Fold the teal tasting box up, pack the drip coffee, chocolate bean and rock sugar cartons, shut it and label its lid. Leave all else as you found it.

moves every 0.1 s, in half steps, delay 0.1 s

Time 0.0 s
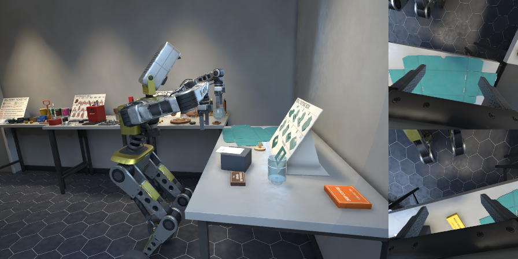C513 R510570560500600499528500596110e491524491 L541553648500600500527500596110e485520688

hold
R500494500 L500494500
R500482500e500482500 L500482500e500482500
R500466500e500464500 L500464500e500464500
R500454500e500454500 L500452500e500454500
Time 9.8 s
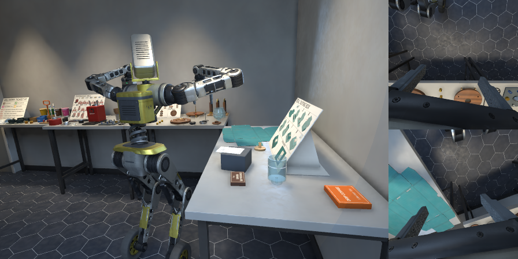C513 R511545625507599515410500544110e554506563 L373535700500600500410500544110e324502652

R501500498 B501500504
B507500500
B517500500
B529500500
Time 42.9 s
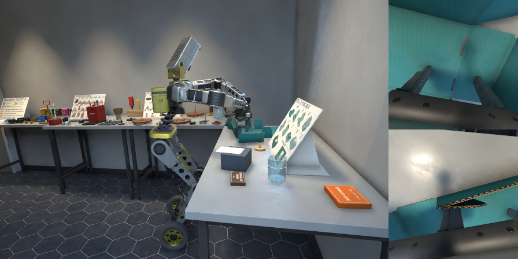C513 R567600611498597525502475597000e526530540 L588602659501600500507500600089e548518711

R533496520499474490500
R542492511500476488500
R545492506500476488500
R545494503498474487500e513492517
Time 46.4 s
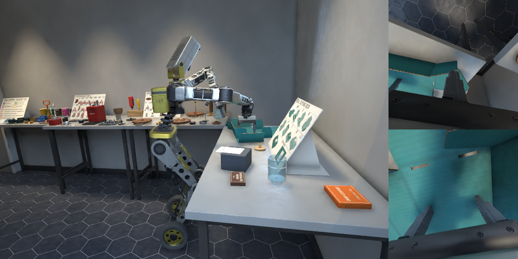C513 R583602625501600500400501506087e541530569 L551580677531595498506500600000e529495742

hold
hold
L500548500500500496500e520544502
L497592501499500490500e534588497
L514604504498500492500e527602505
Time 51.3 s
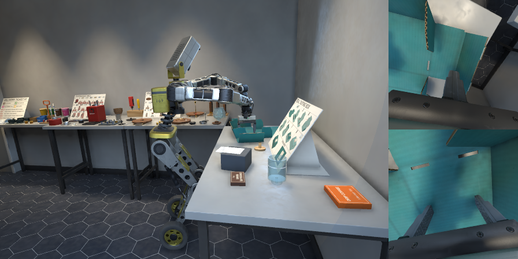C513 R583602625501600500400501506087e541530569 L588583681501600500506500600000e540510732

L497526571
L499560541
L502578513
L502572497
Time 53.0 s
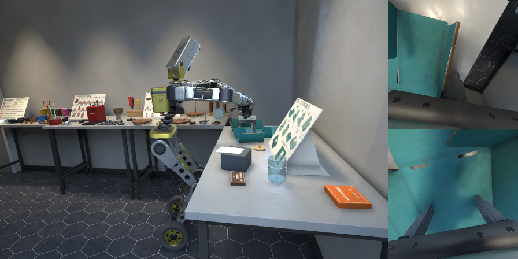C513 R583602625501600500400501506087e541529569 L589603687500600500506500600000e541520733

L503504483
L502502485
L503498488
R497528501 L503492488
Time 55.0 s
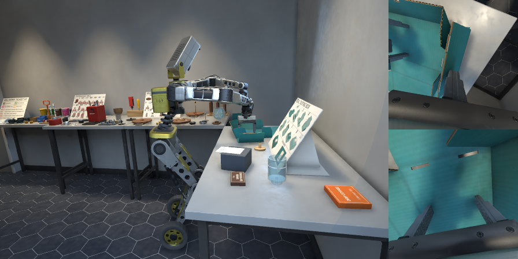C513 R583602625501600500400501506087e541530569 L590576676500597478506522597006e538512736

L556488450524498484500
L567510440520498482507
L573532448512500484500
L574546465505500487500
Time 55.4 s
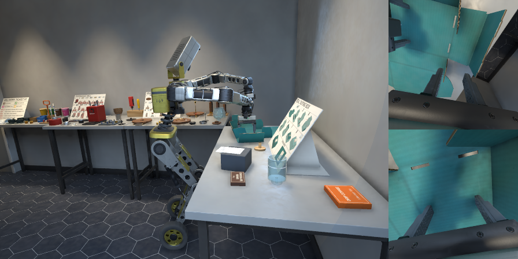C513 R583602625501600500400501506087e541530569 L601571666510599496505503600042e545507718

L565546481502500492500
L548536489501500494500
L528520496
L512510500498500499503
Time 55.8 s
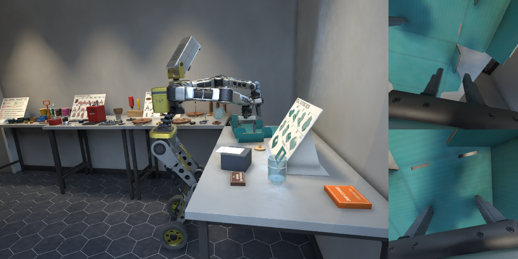C513 R583602625501600500400501506087e541530569 L614579660517599499505500600042e548515704

hold
L502504501500500500500
hold
hold
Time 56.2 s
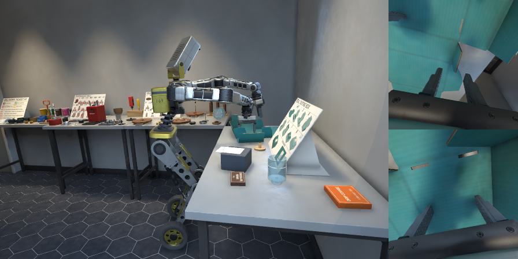C513 R583602625501600500400501506087e541530569 L615580660518598499505500600045e548516703

hold
hold
L504504500
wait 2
L503504499
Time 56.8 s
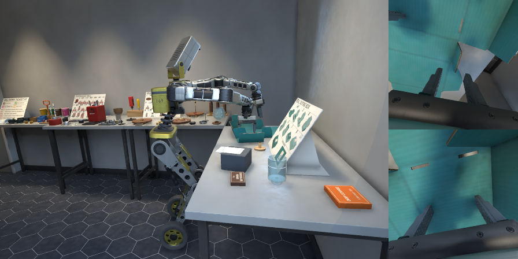C513 R583602625501600500400501506087e541530569 L615580660518598499505500600045e548516703

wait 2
L506520501500500500496
L509536501e503512488
L510544499
L511542497500502500497
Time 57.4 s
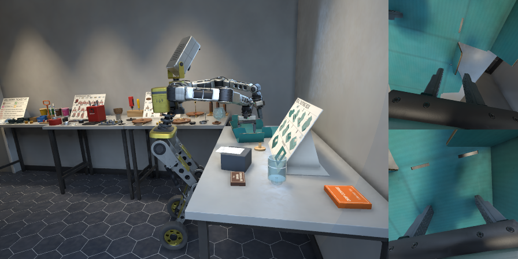C513 R583602625501600500400501506087e541530569 L616584660518598499505500600041e549517702

L510542499500500500497
L509538501
L507524500
hold
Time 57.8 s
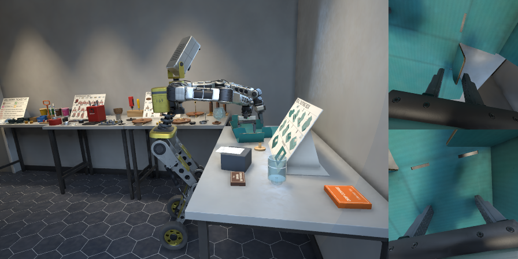C513 R583602625501600500400501505087e541529569 L618592660518598499505500600038e549523699

L503504499
L503504499499502502497
L502504501499500502497
L502502501500500500497
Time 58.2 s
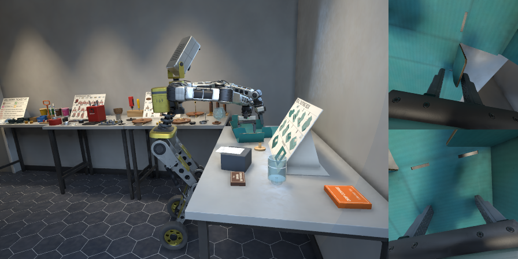C513 R583602625501600500400501505087e541530569 L618593660518598499506500600035e549524698

hold
L503504499502500501497
L503504499
L503504499500500500497
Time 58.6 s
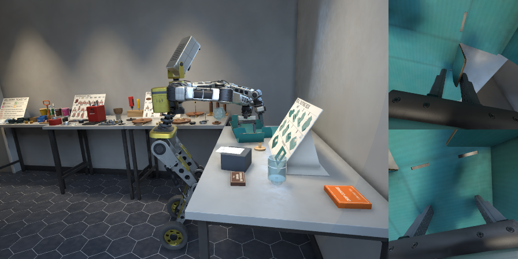C513 R583602625501600500400501505087e541530569 L618593660518598499506500600029e549524698

hold
L502502501500500500497
hold
L504504500499500502497
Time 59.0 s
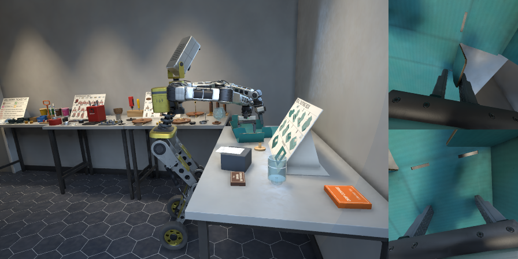C513 R583602625501600500400501505087e541530569 L618593660518598499506500600023e549524698

hold
L501504498500500500497
hold
L503502502500500500497
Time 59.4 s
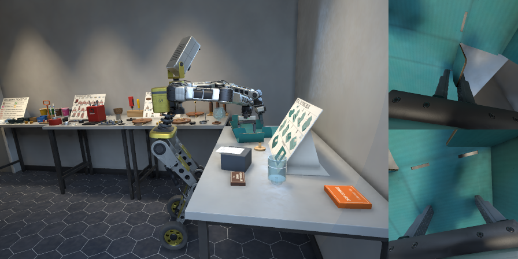C513 R583602625501600500400501505087e541530569 L618593660518598499506500600017e549524698

hold
L503504499499500502497
L503504499
L503504499502500501497
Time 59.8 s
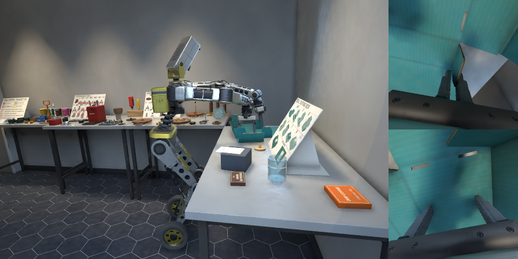C513 R583602625501600500400501505087e541530569 L618593660518598498506500600011e549524698

hold
L500504500500500500497
hold
L502504501
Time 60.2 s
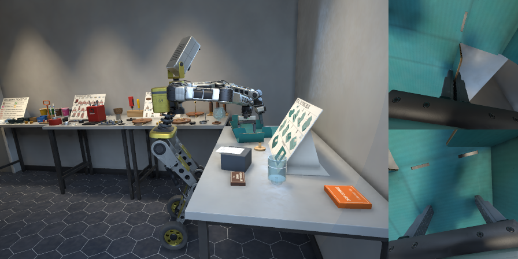C513 R583602625501600500400501505087e541530569 L618593660518598499506500600002e549524698

hold
hold
L497500501500500500506
L492494502
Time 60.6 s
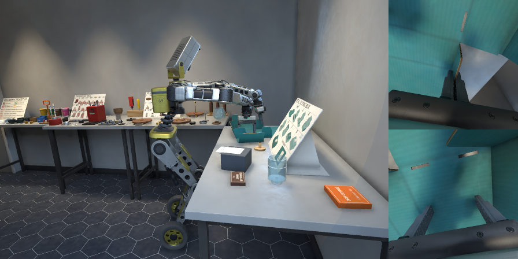C513 R583602625501600500400501505087e541530569 L618593660518598499506500600002e549524698

L485488502501500503500
L477486503
L471484501500500504506
L464484502
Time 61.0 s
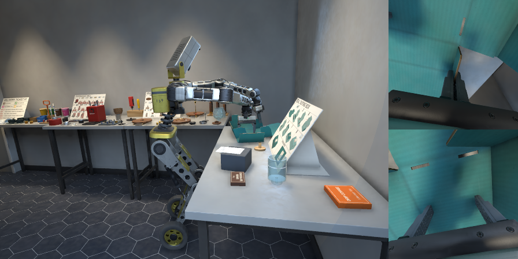C513 R583602625500600500400500505087e541529569 L615590660519598499505500600003e549521703

L460486501e497468528
L455490501e495468527
L453496500e494478529
L452502499
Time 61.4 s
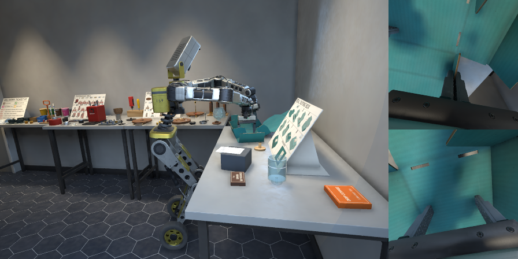C513 R583602625500600500400500504087e541529569 L607588661520598499505501600003e548515710

L452508499
L453514500
L456518499
L461524500
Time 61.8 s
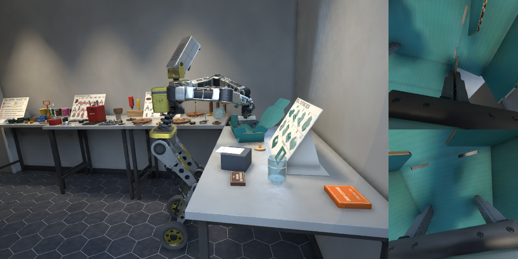C513 R583602625500600500400500504087e541529569 L598588662520598499505500600003e546512716

L465528500501502505500
L469530500
L472532500
L477532500
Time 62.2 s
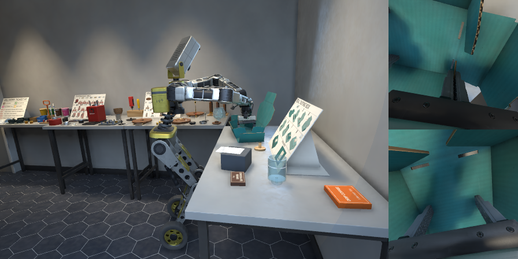C513 R583602625501600500400501504087e541530569 L592592662520598499505500600003e546512719

L485526498
L494518499
hold
hold
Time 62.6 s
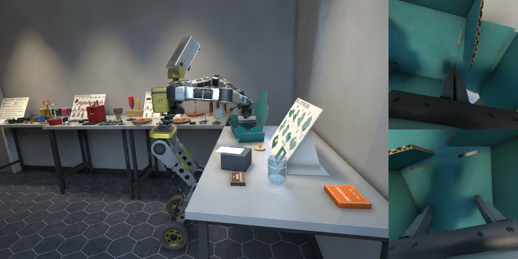C513 R583602625501600500400501504087e541530569 L589594662519598499505500600003e545513719

L496520500501502503490
L491526499
L491524499
L494522499
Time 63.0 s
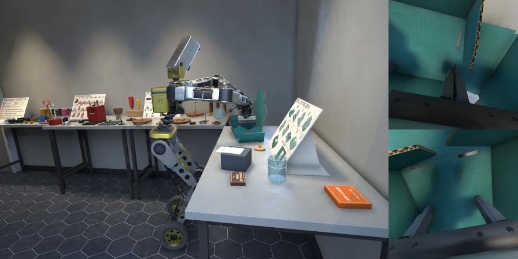C513 R583602625501600500400501504087e541530569 L588595662521598499505500600002e545513720

hold
hold
hold
hold
R499508495 L497522498
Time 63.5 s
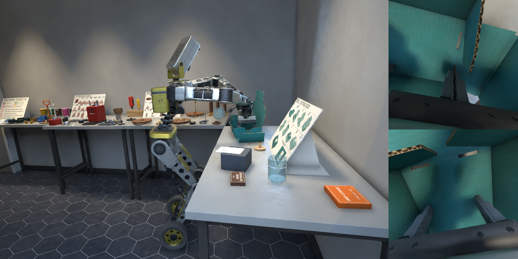C513 R583602625501600500400501504087e541530569 L588595662520598499505500600002e545513720

R498484492 L494524499
R498446487500500500500
R498414485
R491412469e488448462 Le503512495
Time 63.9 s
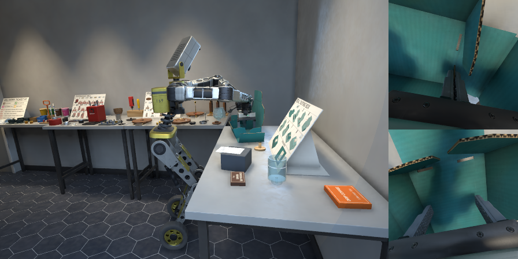C513 R582594623501600500400501504087e541527566 L588596662520598499505500600002e545513720

R487424452499500502500 Le502504492
R486450433
R490476424
R496496430
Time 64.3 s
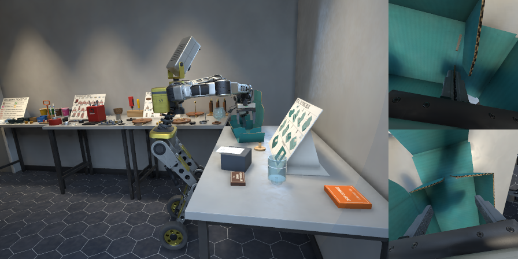C513 R579580611501600500400501504087e537518556 L588596662520598499505500600002e545512720

R499508448
R500520472
R503528490
R505524499
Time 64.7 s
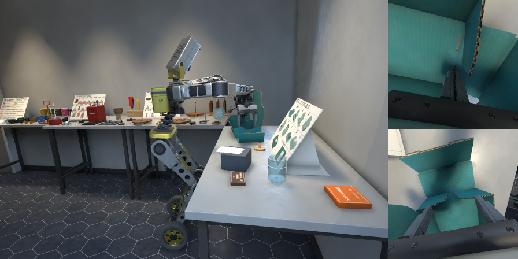C513 R578582602500600500400500504087e532519548 L588596662520598499505500600002e545512720

R509514501502500501493e502500504
R509514501
R509514501500500500492
R509514501
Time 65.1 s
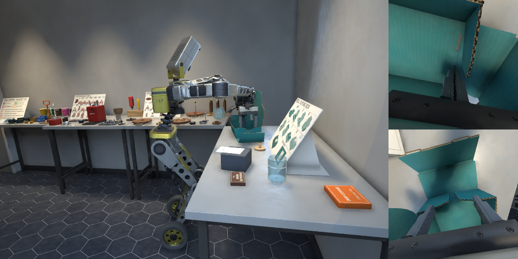C513 R580584602500600501400500504072e532520548 L588596662520598499505500600002e545512720

R509516501500500500493
R504524500
R502528501
R497528501
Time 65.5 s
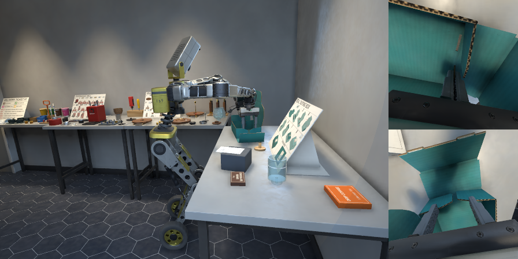C513 R582585602500600501400500504064e533520549 L588596662520598499505500600002e545512720

L499516497500502504522
L499510497
L503490499
L503468499
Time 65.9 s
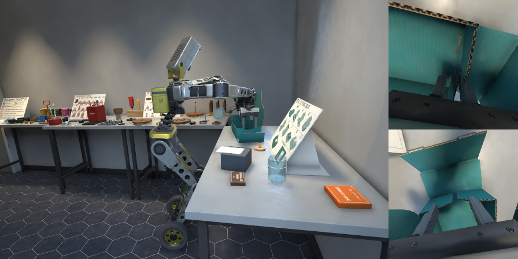C513 R582585602501600501400501504064e533521549 L587597662518598499506500600024e546513719

L502452501501500503500
L503436507500498507500
L502424515501498514505
L504428533501498522500e489470514
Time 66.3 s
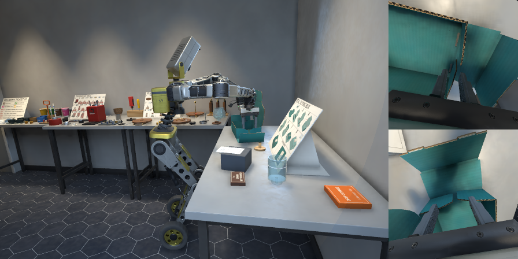C513 R582585602502600501400502504064e533521549 L587585663515599499505500600024e544509721

L504438547502498524506
L505454566501498517500
L506470583501498510506
L507486593
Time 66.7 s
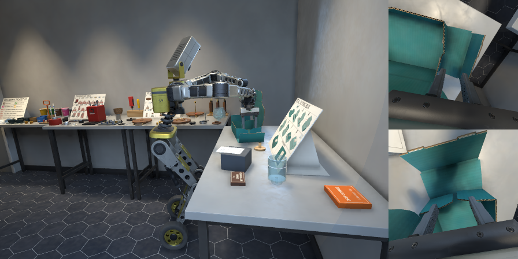C513 R582585602502600501400502504064e533520549 L588572675501600500504500600038e541504727

L509502594500500500511e468502560
L507530581494500499500e471514557
L504554563487500502503
L503576537482500503500
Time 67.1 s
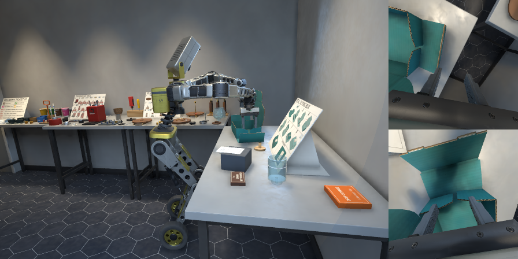C513 R582585602502600501400502504064e533521549 L588575694501600496503504600052e535506740

L504588512478500501500
L504578498481500500500
L503556495486500501500
L502530497491500499500
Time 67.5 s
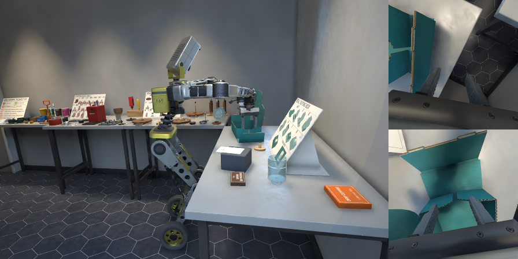C513 R582585602502600501400502504064e533521549 L589592697499598482504518598052e532516746

L501512498
hold
hold
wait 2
L501500498
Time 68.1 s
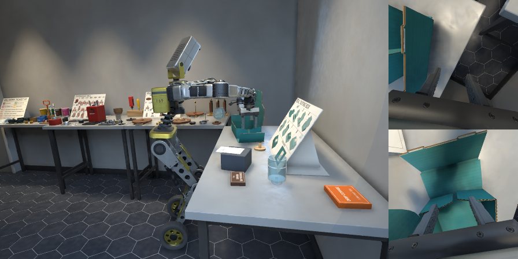C513 R582585602502600501400502504064e533521549 L589594697500598479504521598052e532519747

hold
hold
hold
L503504476489500503500e502502497
L503506453477500503500e507510492
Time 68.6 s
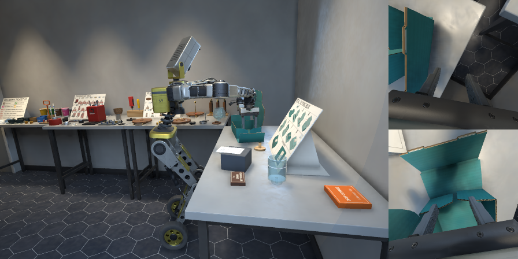C513 R582585602502600501400502504064e533521549 L588594696500598479504521598052e532519747

L501496452471500501500
L499482462467500501500
L499478462461500502500
L500480458463502503500
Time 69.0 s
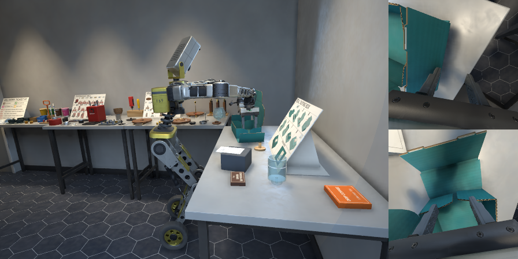C513 R582585602501600501400501504065e533521549 L588592687499591460503540591051e531522748

L501484456468500502500
L500486453474500501500
L498490452486500501500
L499492451
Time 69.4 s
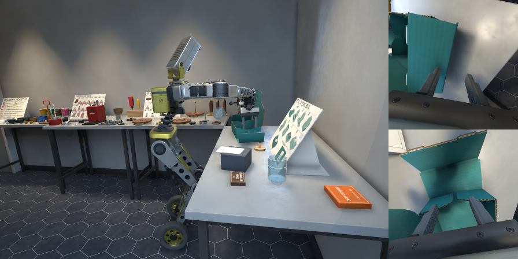C513 R582585602502600501400501504064e533521549 L588588678498579439503561579052e530527749

L499498451
L498502452500500500496e518492478
L499502455504500500500
L500498458509500501495
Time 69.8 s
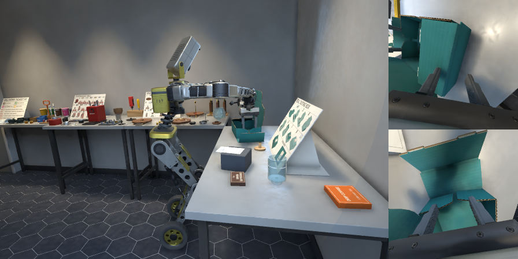C513 R582585602502600501400502504064e533521549 L588586667498577437504563577048e534527745

L499494462509500501500
L500496469512500500500
L501504482519500500500
L502512492526500499500
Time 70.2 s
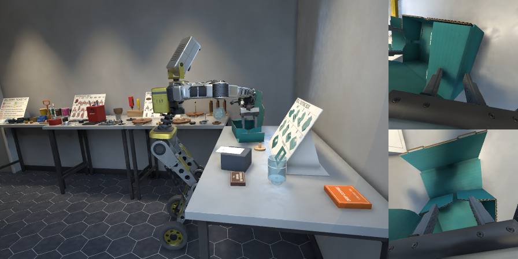C513 R582585602502600501400502504064e533521549 L587585659498582442503558582043e538523739

L504514498531500500500
L503514499532500498496
L503512499532500498500e516470458
L502512497531500500500e515468451
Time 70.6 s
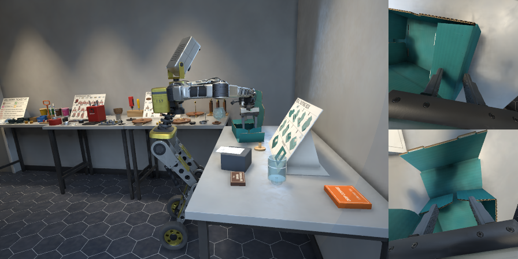C513 R582585602502600501400502504064e533521549 L587587658499592461504539592040e542518731

L502514497529500499500
L503516499527500498500
L503518499529500499500
L501518498526500499500
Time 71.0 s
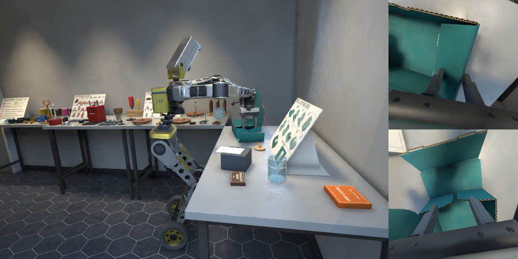C513 R582585602502600501400502504064e533521549 L587589658500598482504518598040e545512721

L501520498519500492500
L502522501509500485497
L502522501506500483508
L500522500504500481493
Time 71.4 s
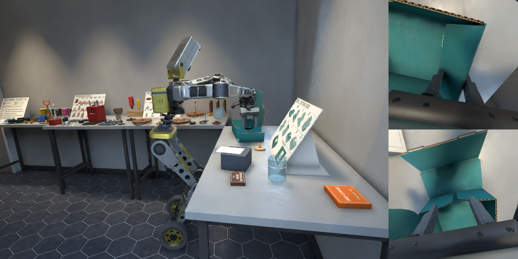C513 R582585602502600501400502504064e533521549 L587593658506600497504503600037e546510714

L502524504502500473500
L501524503498500468490e497498517
L500518507498500468484e497512528
L497516505497500470477e498522527
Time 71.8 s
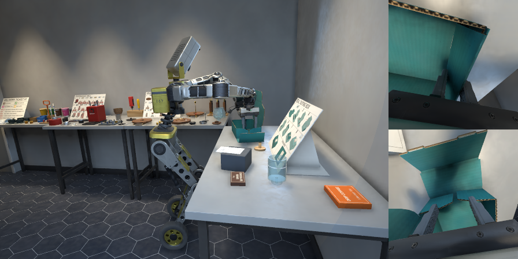C513 R582585602502600501400502504064e533521549 L588596660526597500504499600023e545508716

L495516504498500468500
R503502499500500500500 L504502498502500508500
hold
L502502497
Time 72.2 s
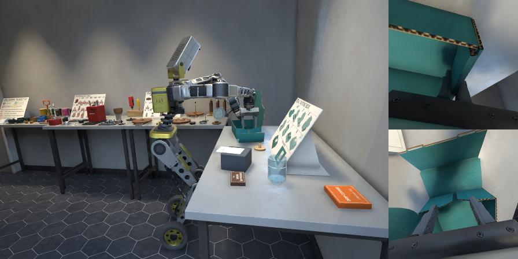C513 R582585602502600501400502504065e533520549 L588596661538592499504499600008e545509720

R500508500
L498502499501498505500
R502508501 L498504499501498503507
R502514501 L497508501500498496500
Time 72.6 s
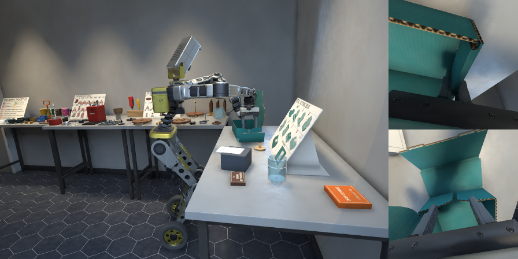C513 R582585602501600501400501504065e533520549 L588596661536593499505499600008e545509719

R503518499 L497512501500500488500
R501518498 L497514501499502483500e500514507
R501518498 L496520500499502483507e501528514
L495528501
